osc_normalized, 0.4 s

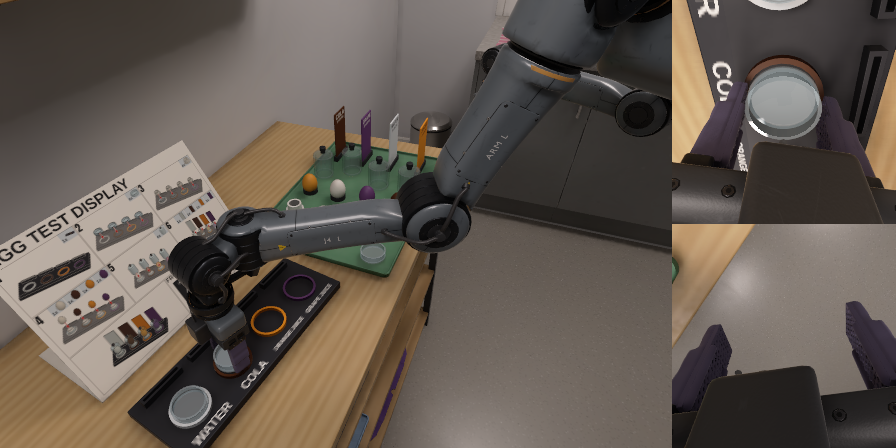R 523 -148 92, 0 0 -100, 0 -100 0, 94. L 188 705 50, 0 0 -100, 94 33 0, 57. Base. Camera -299 709 680, 71 -32 -63, -44 -89 -4

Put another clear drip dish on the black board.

[0.000, 0.000, 0.000, 0.000, 0.000, 0.000, -1.00, -0.001, 0.000, -0.059, 0.000, 0.000, 0.000, -0.09, 0.000, 0.000, 0.000]
